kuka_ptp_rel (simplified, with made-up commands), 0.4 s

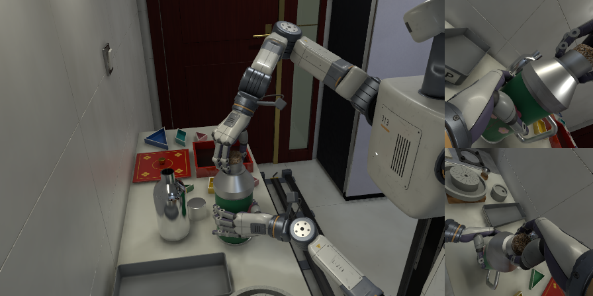R joints 125 50 -117 120 -92 49 -143, 502 -127 245, 0 0 -100, 82 58 0, 42, tips 15 17 124, 24 74 125, 6 74 125, -10 43 56, -22 42 51. L joints 23 18 -60 109 -31 -32 145, 506 -124 113, 28 -96 -9, -96 -28 0, 96, tips 2 16 119, 21 -99 123, 4 -100 125, -14 -99 120, -31 -125 83. Torso joints 638. Base. Camera 637 697 750, -11 -87 -48, -99 15 -4

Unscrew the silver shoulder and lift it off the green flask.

R: PTP_REL {A1 -0.59, A2 0.74, A3 0.95, A4 -0.93, A5 3.16, A6 -0.36, A7 -6.05}
R: GRIP(26.7)
R: SET_thumb({thumb_x 0.7, thumb_y 8.7, thumb_z -3.1})
R: SET_index({index_x -0.4, index_y -4.2, index_z -0.4})
R: SET_middle({middle_x -0.9, middle_y -4.2, middle_z -1.1})
L: PTP_REL {A1 0.04, A2 -0.07, A3 -0.05, A4 -0.03, A5 -0.01, A6 -0.07, A7 -0.04}
L: GRIP(86.2)
